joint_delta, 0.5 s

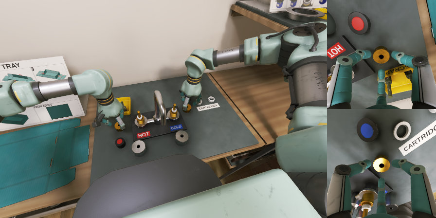R joints 104 42 -123 100 -105 76 12, 502 -255 942, 0 1 -100, -94 -34 0, 54, tips 0 -35 147, 30 17 147, -30 18 146. L joints 88 29 -98 104 116 -99 16, 474 106 943, 0 0 -100, 0 100 0, 54, tips 0 34 146, 30 -17 147, -30 -17 146. Torso joints 417. Base. Head -14 51. Camera 101 -19 1447, 61 -16 -78, -25 -97 0

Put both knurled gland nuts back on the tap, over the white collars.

R475497499493489480511501t500500500i500500500m500500500 L476496497489471511492501t500500500i501500500m500500500 B500500500 E501500
